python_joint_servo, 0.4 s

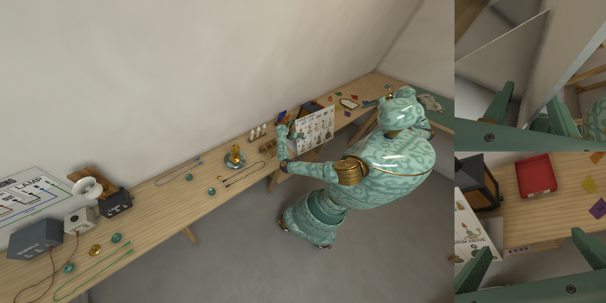R joints -41 58 83 120 119 -103 31, 337 -555 306, 64 1 -77, 1 -100 -1, 110. L joints 55 16 -48 76 131 -99 -7, 467 -24 137, -36 -79 -49, -86 8 50, 45. Torso joints 319. Base. Camera 46 922 1048, 53 -34 -78, -55 -84 -1
right.servo_j([-0.715, 1.021, 1.442, 2.099, 2.075, -1.798, 0.543])
right.gripper.move(0.110)
left.servo_j([0.964, 0.282, -0.833, 1.331, 2.294, -1.729, -0.130])
left.gripper.move(0.045)
torso.move(0.319)
base.move(0.000, 0.000, 0.000)

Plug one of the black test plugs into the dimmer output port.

left.servo_j([1.012, 0.336, -0.819, 1.314, 2.387, -1.796, -0.114])
